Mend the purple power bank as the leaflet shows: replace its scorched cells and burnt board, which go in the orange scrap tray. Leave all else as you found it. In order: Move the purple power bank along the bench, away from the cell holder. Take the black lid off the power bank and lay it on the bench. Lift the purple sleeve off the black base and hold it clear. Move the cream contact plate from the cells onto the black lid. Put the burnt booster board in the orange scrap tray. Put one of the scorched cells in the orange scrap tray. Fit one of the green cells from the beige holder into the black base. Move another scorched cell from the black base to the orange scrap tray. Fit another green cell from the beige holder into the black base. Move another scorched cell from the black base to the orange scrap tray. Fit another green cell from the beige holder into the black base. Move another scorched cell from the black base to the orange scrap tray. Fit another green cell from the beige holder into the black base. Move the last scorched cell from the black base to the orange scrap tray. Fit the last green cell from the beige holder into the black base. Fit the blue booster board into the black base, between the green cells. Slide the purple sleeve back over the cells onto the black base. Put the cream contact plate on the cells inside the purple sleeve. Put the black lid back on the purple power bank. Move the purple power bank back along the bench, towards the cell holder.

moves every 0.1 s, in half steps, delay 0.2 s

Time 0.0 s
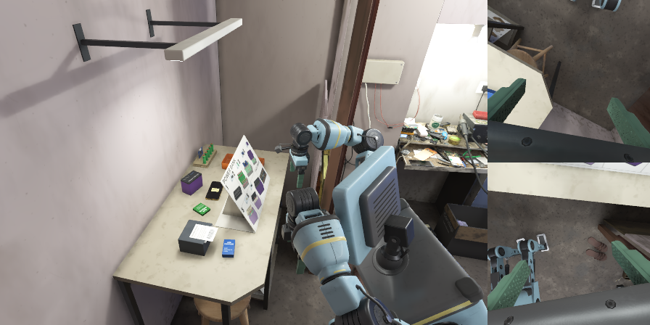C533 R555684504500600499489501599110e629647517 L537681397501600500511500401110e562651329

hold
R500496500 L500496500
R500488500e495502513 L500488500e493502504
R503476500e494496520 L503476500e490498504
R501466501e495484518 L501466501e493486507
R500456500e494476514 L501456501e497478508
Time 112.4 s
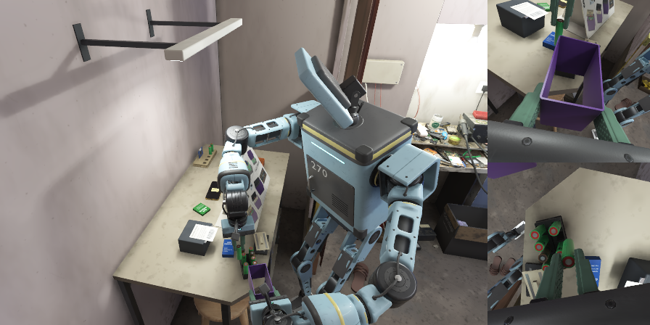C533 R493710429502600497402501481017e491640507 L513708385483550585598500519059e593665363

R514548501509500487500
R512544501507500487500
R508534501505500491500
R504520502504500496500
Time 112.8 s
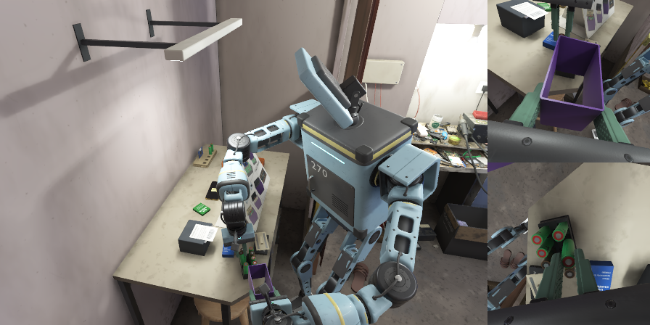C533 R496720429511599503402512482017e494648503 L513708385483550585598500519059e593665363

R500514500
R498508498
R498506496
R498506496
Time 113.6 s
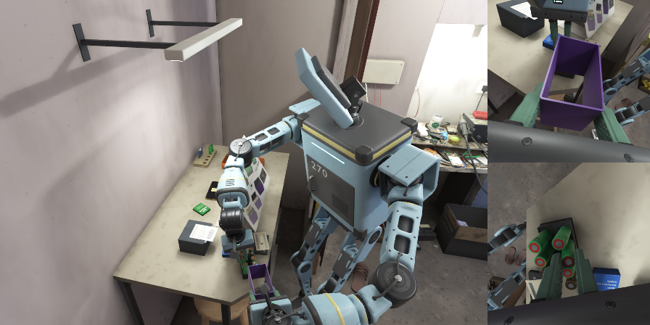C533 R496724429511599503402512482017e495650502 L513708385483550585598500519059e593665363

R502500502498500502500
hold
hold
R504504504497500506500
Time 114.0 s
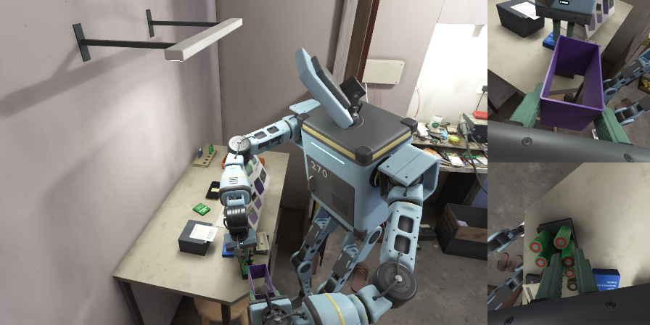C533 R496725429507600500402507482017e493649503 L513708385483550585598500519059e593666362

R507508505493500513500
R507512505493500511500
R502514504498500504510
R500510502502500500507
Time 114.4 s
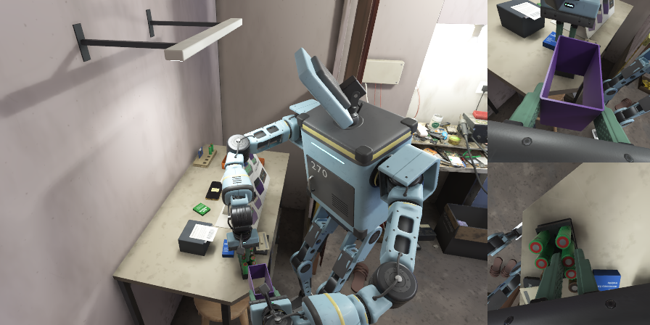C533 R497726430500600496402500482017e492648505 L513708385483550585598500519059e593666363

hold
hold
R502498500
R500482500
R502466502
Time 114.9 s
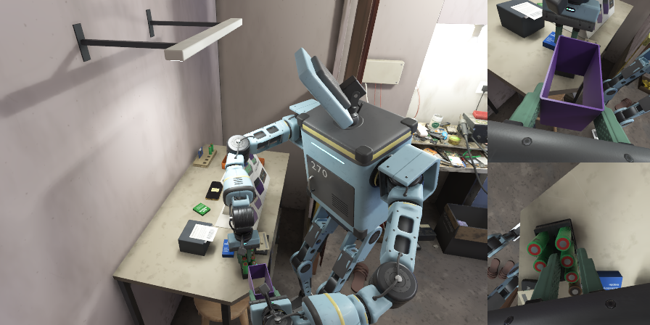C533 R497728430500600497402500482024e493649505 L513708385483550585598500519059e593666363

R517458514
R533460527504500500500
R535470529
R528482523504500502500e495478509
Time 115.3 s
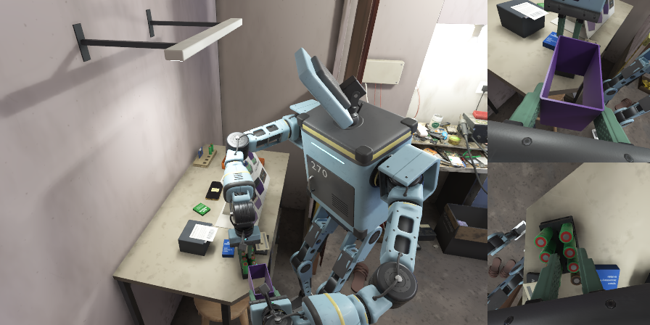C533 R500720432500600498402500482024e491644508 L512708385483550585598500519059e593666363

R516492515
R504498504
hold
R500500500
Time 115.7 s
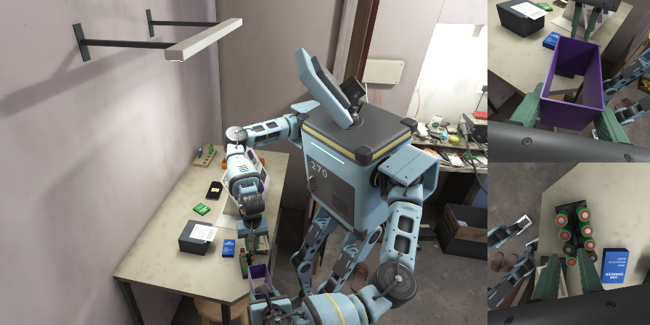C533 R505717436499600500402499482024e490641509 L513708385483550585598500519059e593666362

R500502500
R500516502
R500532502500502498500
R500536502
R498534500
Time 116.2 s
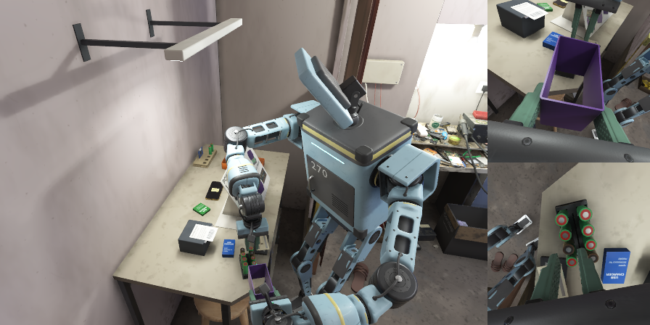C533 R505719436500600500402500482024e490643509 L513708385483550585598500519059e593666362

R500530500
R500528500
R500516500
hold
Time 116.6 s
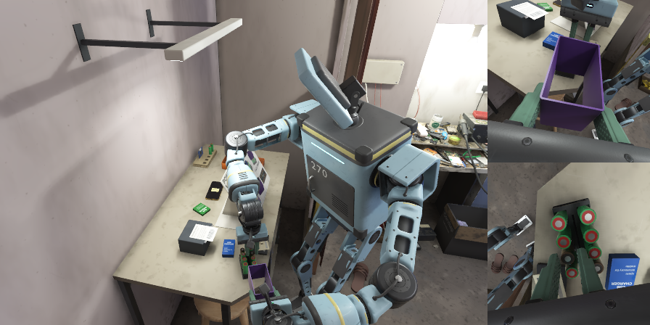C533 R505726437500600500402500483024e491647509 L513708385483550585598500519059e593666362

hold
R500500500500500500485
hold
hold
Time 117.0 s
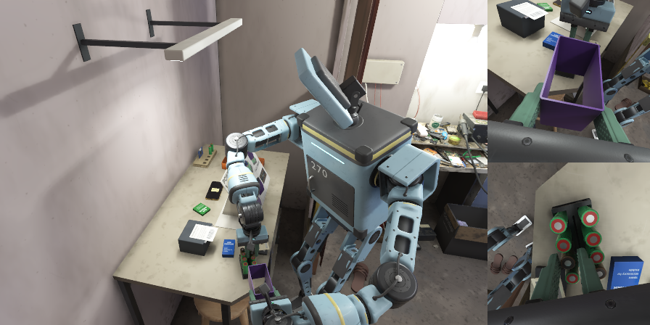C533 R505728437500600500402500482022e491648509 L513708385483550585598500519059e593666362

hold
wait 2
R500490500
R500476500
R500458500e496470502
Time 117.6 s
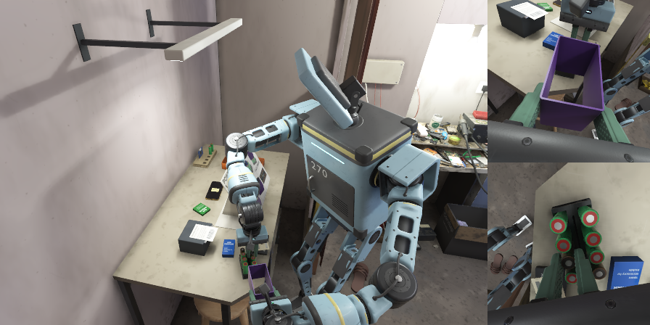C533 R505728437501600500402501482017e490648509 L513708385483550585598500519059e593666362

R500440500e496458504
R498416500
R490404505500504500500
R464420524502512500500
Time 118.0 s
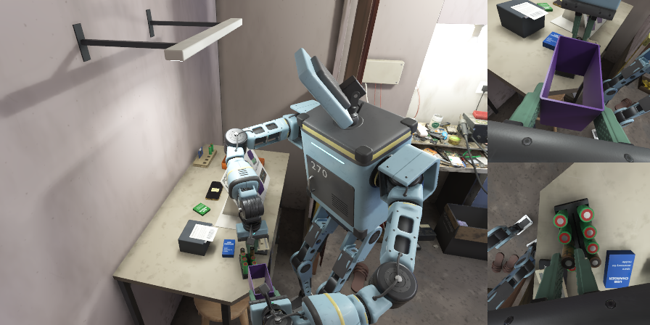C533 R505717437500600500402500482017e490639510 L512708385483550585598500519059e593665363

R434444541502520500500
R417460550500524500500e482474558
R411468557500528500500e482478564
R414472561500528500500e486486564
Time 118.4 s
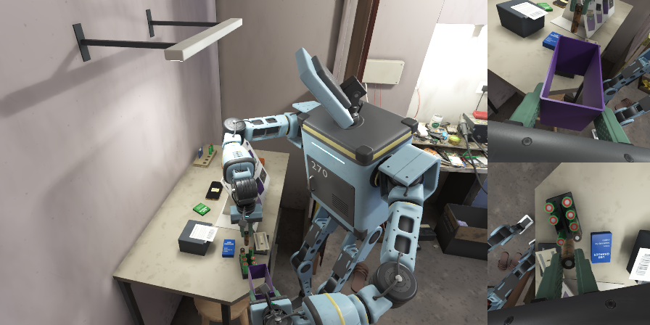C533 R495701443500600500400500493017e486632520 L513708385483550585598500519059e593666363

R416474565500530500500e488488563
R420472568500530502500e492486565
R427478578502532500500e493492567
R434476583500532500500e497490573
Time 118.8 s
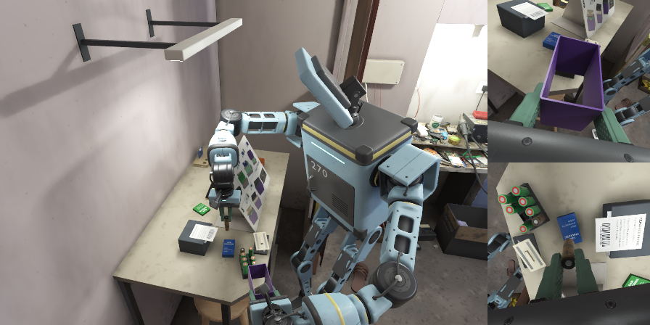C533 R476695456500600500401500516017e483629535 L513708385483550585598500519059e593666363

R442482588500532500500e501490574
R451478593500534500500
R461484598502534500500
R472486601502532500500
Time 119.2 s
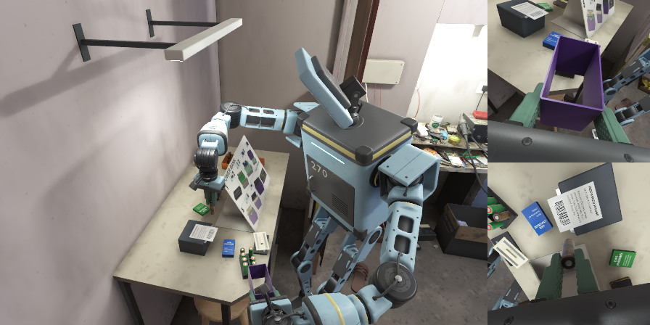C533 R462689475500600499408500540017e484627552 L512708385483550585598500519059e593665363

R480488604500532500500
R490492607500532500500e527498592
R499494609502532500500
R506494606502530500500
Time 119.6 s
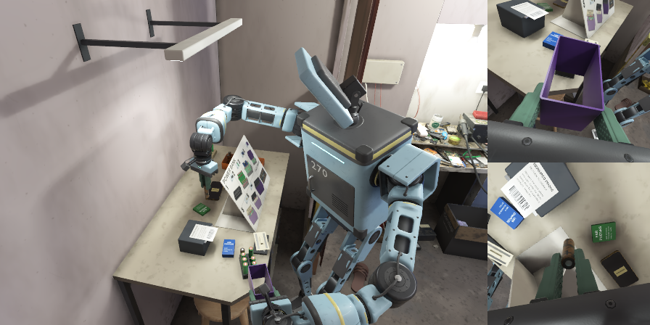C533 R457687498500600499421501561017e488627572 L513708385483550585598500519059e593665363

R513496607500528500500
R518498605500528500500
R520500605500528498500
R521500607502526498500
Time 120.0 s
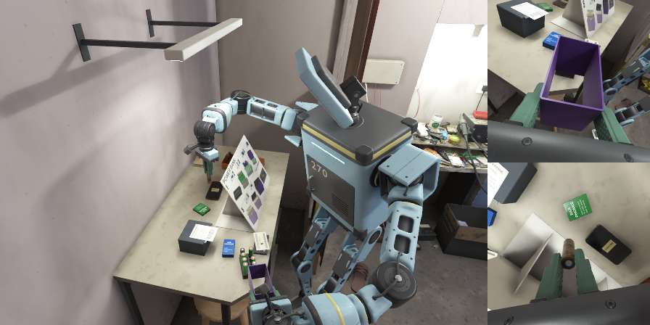C533 R459686522500600499437500578017e498630592 L512708385483550585598500519059e593665363

R521500606502526500500
R521500606500528500500
R520498605500528500500
R523500606502528500500
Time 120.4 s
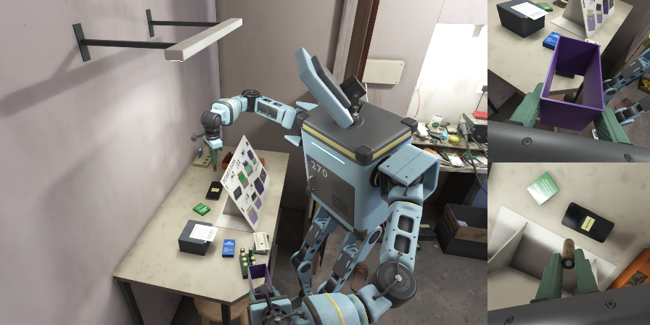C533 R463686545500600500454500589017e513636609 L513708385483550585598500519059e593665363

R523502606502528500500e575532545
R522506604500528500500e572536539
R522512604500528500500e572534535
R522520602502528500500e569530527
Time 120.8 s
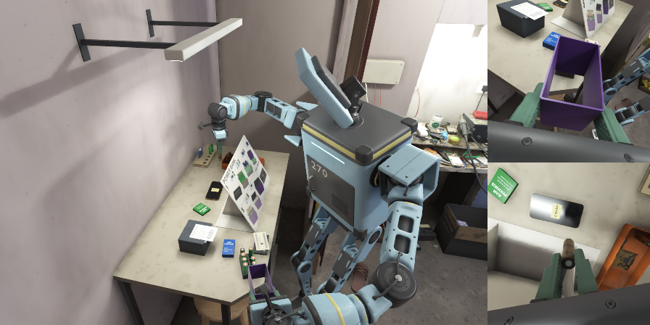C533 R468686569500600499475501597017e530643619 L513708385483550585598500519059e594666362

R524528602502528500500e568530521
R528538600500530500500
R528542596500530500500
R527550592502528500500
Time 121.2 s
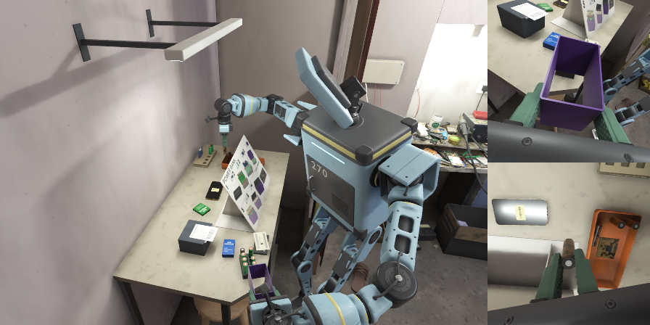C533 R474692591500600500496500600017e545650624 L513708385483550585598500519059e593666362

R526554582502526500500e549520505
R523548568500524500500
R517540551500518500500
R511522525
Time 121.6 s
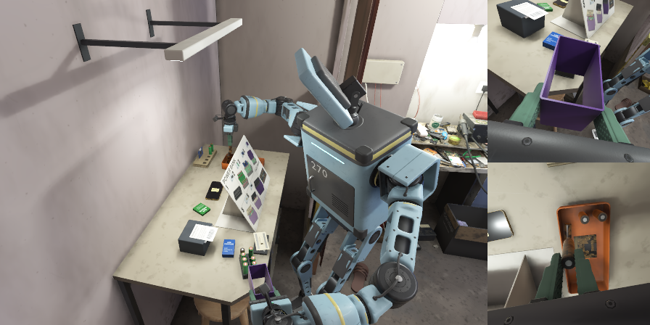C533 R480703611500600500518500598017e557654626 L513708385483550585598500519059e593665363

R503506506500502500500
hold
hold
R500498500
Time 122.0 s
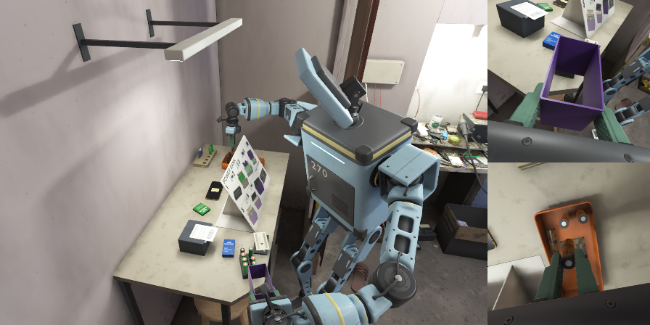C533 R482707615500600499523500597017e558654626 L513708385483550585598500519059e593665363

hold
R500512500
R500538500
R500562500e500510498
R500578500e496516496
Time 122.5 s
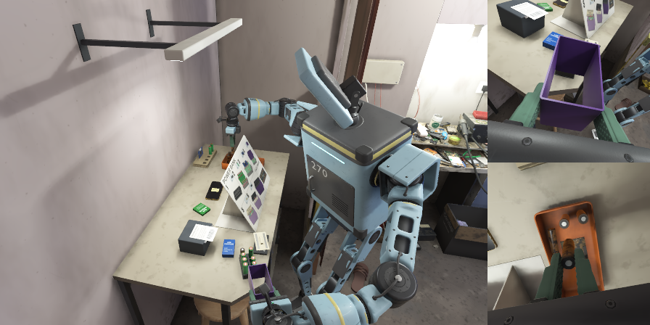C533 R482709615500600499523501597017e558654626 L513708385483550585598500519059e593665363

R500574500
R500558500500500502500
R500534500500500502510
R500514500500500500508
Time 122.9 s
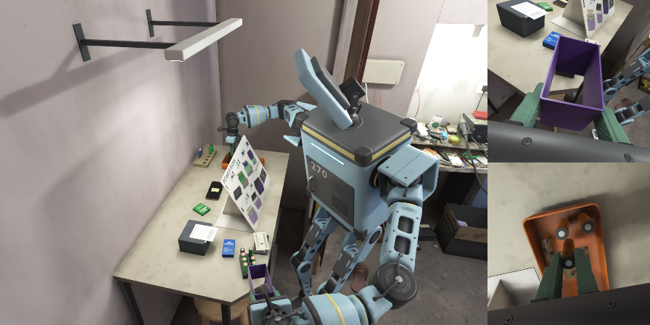C533 R482725616501600500523500597017e557656625 L512708385483550585598500519059e594666362

hold
R500500500
hold
hold
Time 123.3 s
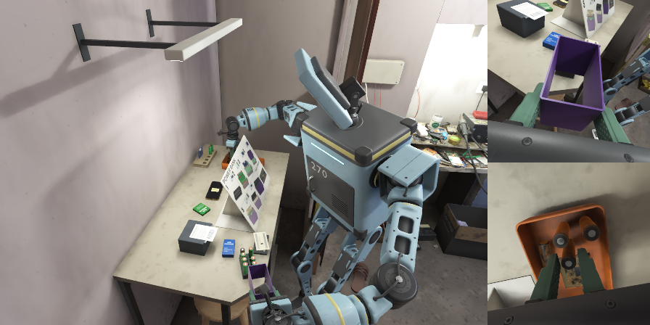C533 R482728616500600500523500597025e557656625 L513708385483550585598500519059e594666362

R500476500
R496452502e506498501
R477444516502502502500e488498499
R453450533502506504500
R434462545500506504500
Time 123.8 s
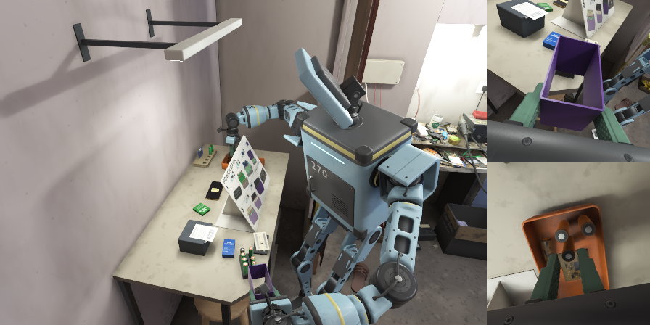C533 R480719617499600500524500597025e557656625 L513708385483550585598500519059e593665363

R425474550501506506500
R419488554503508508500
R419500556503508506500e426482479
R421508554503506506500
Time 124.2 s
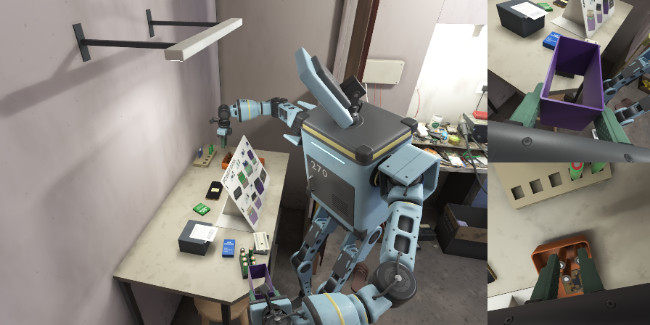C533 R464713628495600501529501596025e543651624 L513708385483550585598500519059e593665363

R423512552503506506500
R438514544503506506500
R455512533503506506500
R476508518
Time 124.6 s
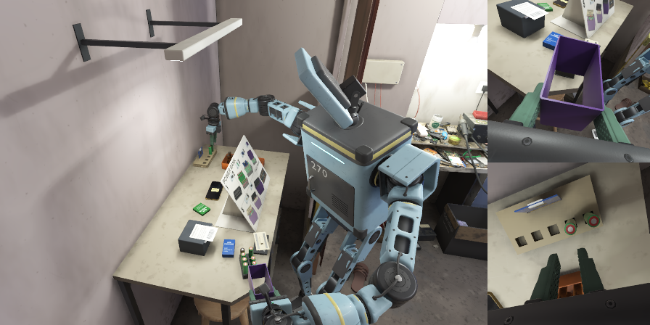C533 R448715639492600502534501594025e525645617 L512708385483550585598500519059e593665363

R493502507502500502500
hold
hold
hold
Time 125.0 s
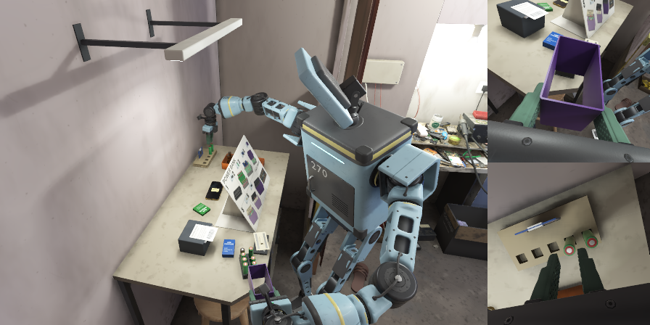C533 R445716641490599503535500594025e521643615 L513708385483550585598500519059e593665363

hold
hold
R500502500
hold
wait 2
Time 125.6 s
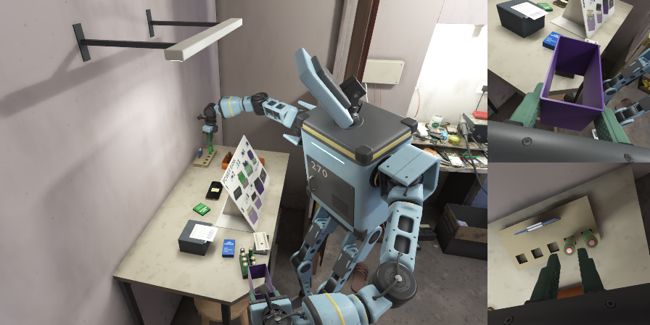C533 R445716641490599503535500594025e521643615 L513708385483550585598500519059e593665363

R500514500
R502528498
R502530500
R500528500
R500528500
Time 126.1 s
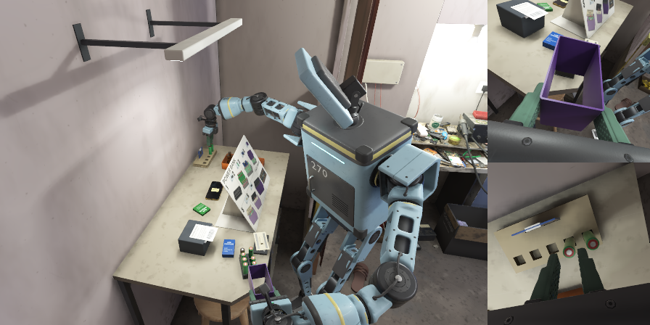C533 R445720641490599503534500594025e520643614 L513708385483550585598500519059e593665363

R500526500
R500516502
R500504500
hold
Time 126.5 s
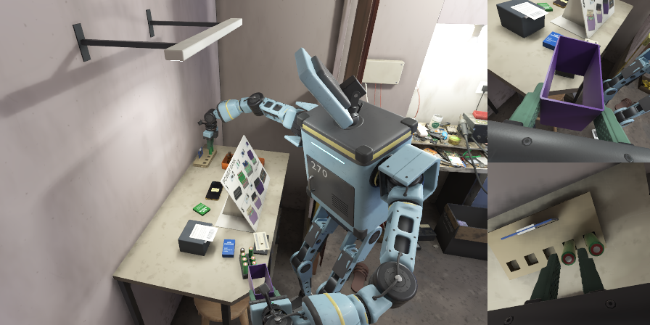C533 R445726641490599504535500594025e517642611 L513708385483550585598500519059e593665363

R500500500500500500484
R500500500
hold
hold
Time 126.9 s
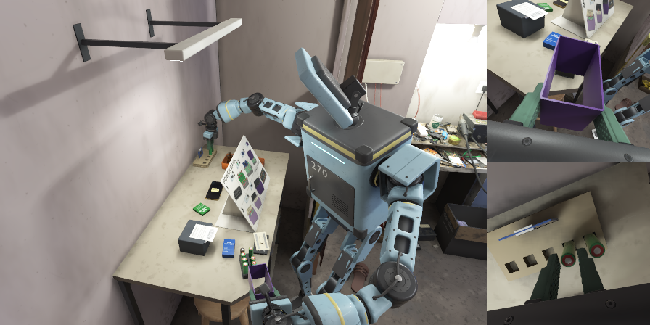C533 R445726641490599504534500594018e517642612 L513708385483550585598500519059e593665363

hold
hold
R500490500
R500478502
R500458500
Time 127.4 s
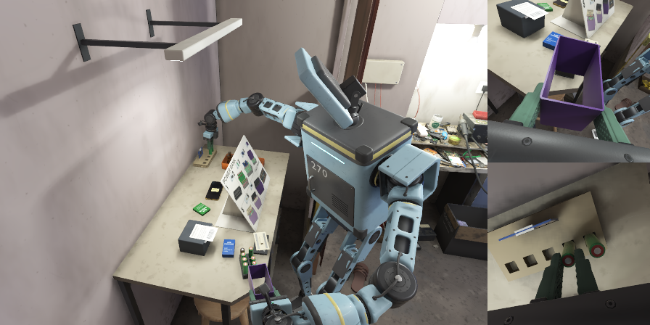C533 R445725641490599504534500594017e517642612 L512708385483550585598500519059e593666363

R500436498
R498412498
R501400492500498500500
R511410465500490500500
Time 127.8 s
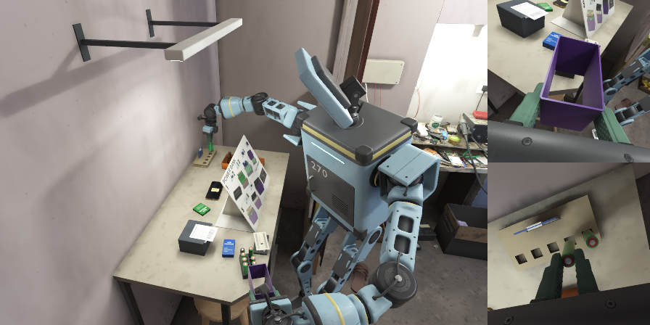C533 R445712641490599503535500594017e523643616 L513708385483550585598500519059e593665363

R518426434500482500500
R521440411502476498500
R520454402500472498500
R518464394500470498500
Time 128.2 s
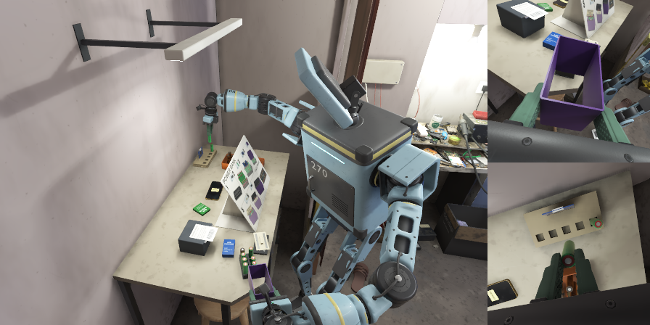C533 R448695628489599503524500597017e531646620 L513708385483550585598500519059e593666363

R515472390498470498500
R513478386498470498500
R509482387498472498500
R505488387498472498500
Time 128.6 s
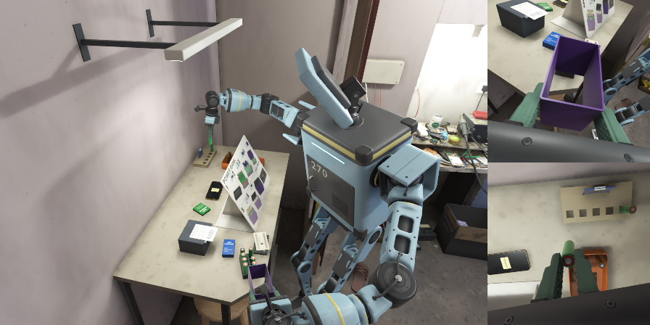C533 R451688605489599501502500600017e532645620 L513708385483550585598500519059e593665363

R503494385498472500500
R501498385500472500500
R499500386500472498500
R497500388498474498500
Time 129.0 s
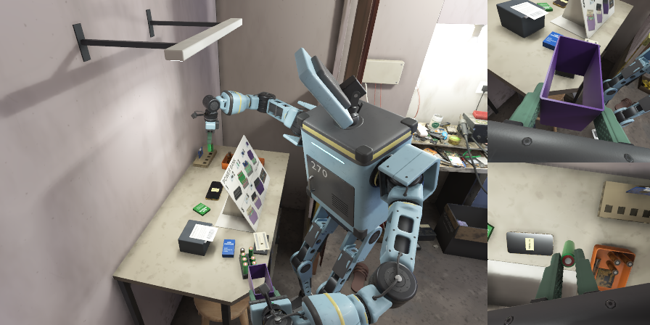C533 R452686581489599499481499598017e525641617 L513708385483550585598500519059e593665363

R497500388498472500500
R497500388498472500500
R497500388500474500500
R497502388500474500500e443468447
